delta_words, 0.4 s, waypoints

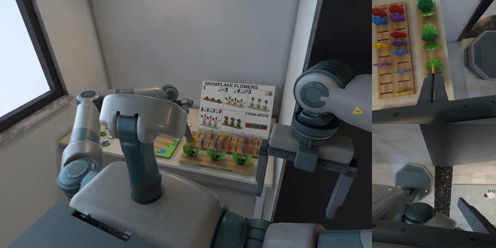R 205 424 347, 0 100 0, 90 0 -44, 128. L -17 713 970, 32 94 -11, -31 -1 -95, 3. Base. Camera 845, -3 54 84, 100 5 0

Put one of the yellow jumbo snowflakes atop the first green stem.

R right 0 L down 9 near 1 close 3
